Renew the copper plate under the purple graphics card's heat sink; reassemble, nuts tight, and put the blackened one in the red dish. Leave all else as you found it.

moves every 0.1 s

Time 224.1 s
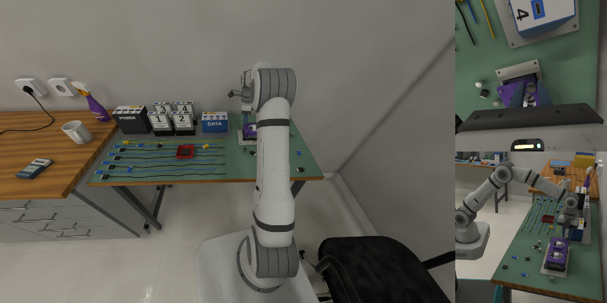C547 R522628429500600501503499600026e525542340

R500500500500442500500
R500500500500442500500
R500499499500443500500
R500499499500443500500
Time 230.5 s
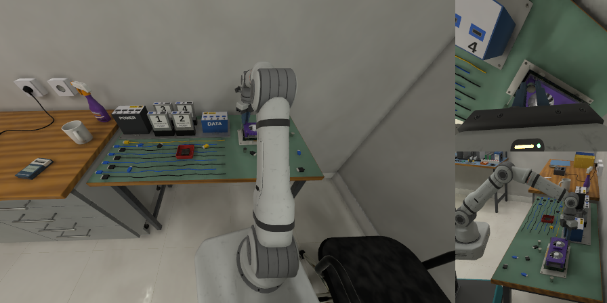C547 R522628429500600500581500559017e525542340

hold
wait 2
R500500500500500500514
hold
hold
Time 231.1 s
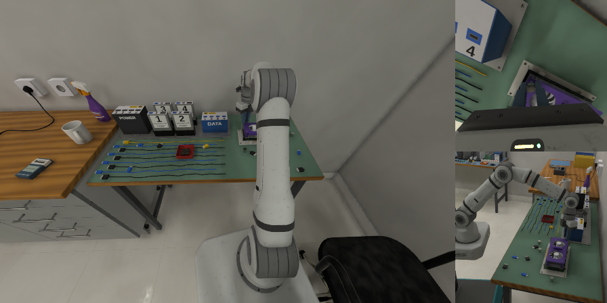C547 R522628429500600500582500557018e525542340

hold
hold
hold
R500493500501496500500
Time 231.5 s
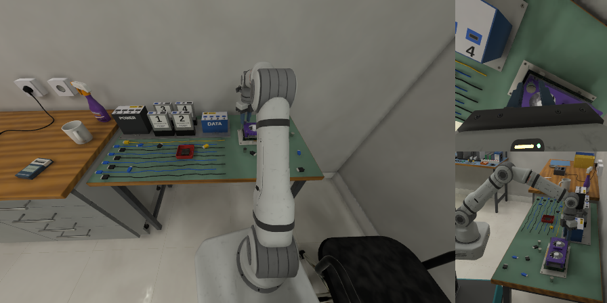C547 R522628429500600500582500557031e525542340

R500482500501488500500
R510475498500477500500
R526476497500465500500
R542482496500459500500
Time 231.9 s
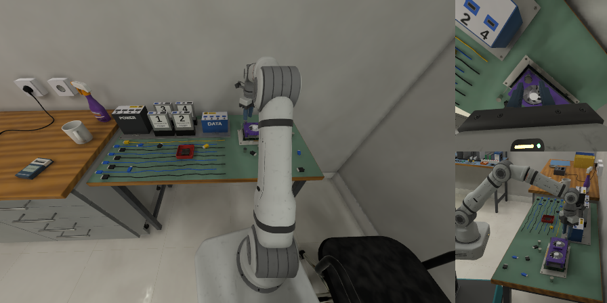C547 R526620429500600501561499579031e527540338

R550490495500458500500
R553496495500459499500
R554500495500460499500
R553501494500461499500
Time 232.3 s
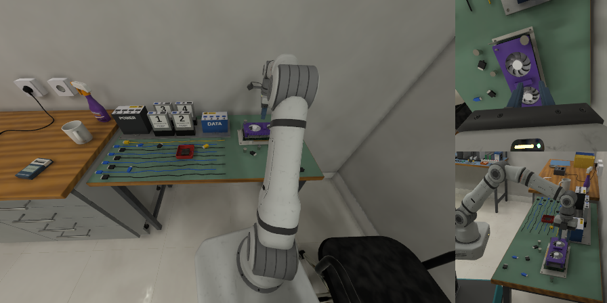C547 R547617427500600501507499600031e536539336

R553503494500460500500
R553505495500458499500
R553508495500456499500
R551513495499454499500
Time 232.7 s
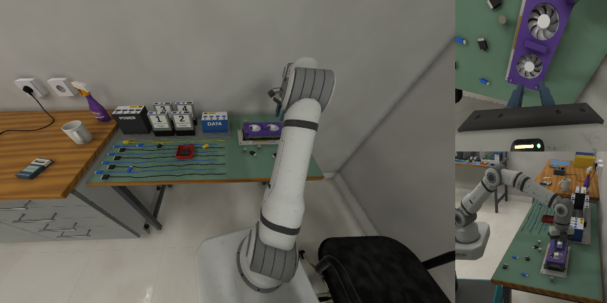C547 R569619425500600501451499587031e545541337

R549518495499452499500
R545526496500450499500
R538533496500448500500
R527536497500454500500
